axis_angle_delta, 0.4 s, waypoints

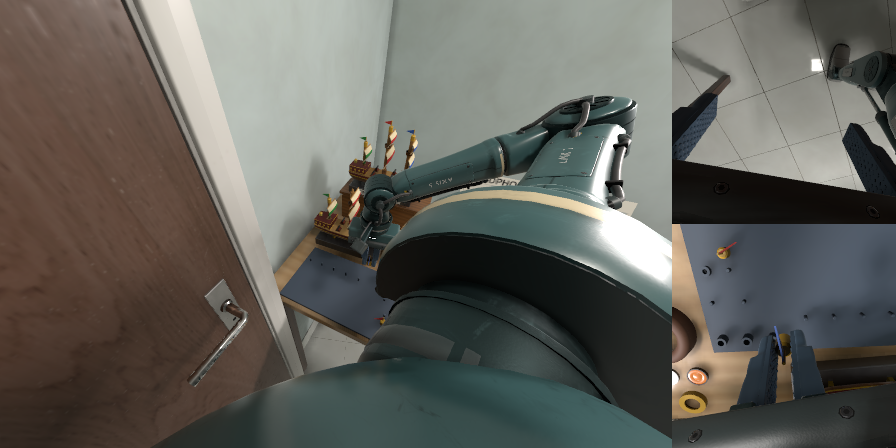R 266 -405 162, 0 0 -100, 91 42 0, 13. L 76 426 76, -1 1 -100, -1 -100 -1, 110. Base. Head -49 41. Camera 85 -63 621, 49 -57 -66, -75 -66 0

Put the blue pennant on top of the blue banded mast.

right position: 2.9 -4.8 3.4; rotation: 0.00 0.00 -1.00 29.4; gripper: 1.0
left position: 0.0 0.0 0.0
base: 0.0 0.0 0.0
